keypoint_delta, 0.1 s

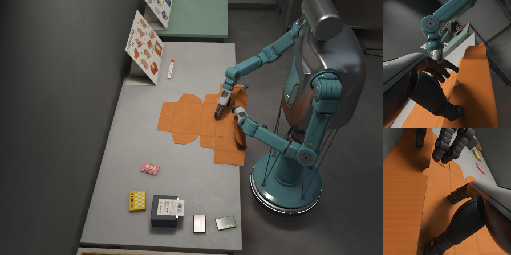R 150 1469 1384, -4 100 0, -54 -2 -84, 96, tips 15 -12 123, 21 106 124, 5 105 125. L 217 1414 1282, -15 88 44, 27 47 -84, 64, tips 13 -7 124, 21 -86 125, 4 -86 125. Base. Camera 1485, -1 76 65, 100 2 0

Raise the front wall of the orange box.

R503517499507492506520508519t500501500i500500500m505476501 L515490496502503501506488518t483510495 B500500500
